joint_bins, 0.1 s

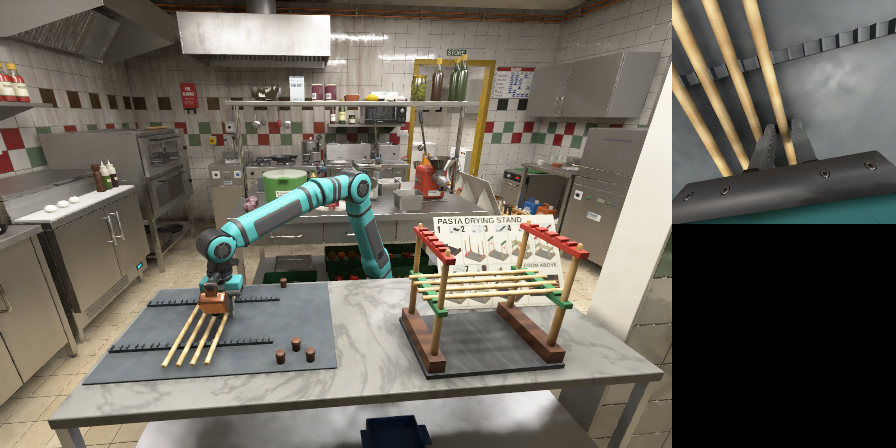R joints 71 18 85 0 77 -51, 312 -730 24, 0 0 -100, 35 94 0, 23. Base. Camera 1146 -753 589, -85 40 -34, 42 91 0

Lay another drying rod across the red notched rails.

128 128 128 128 128 128 52 128 128 128
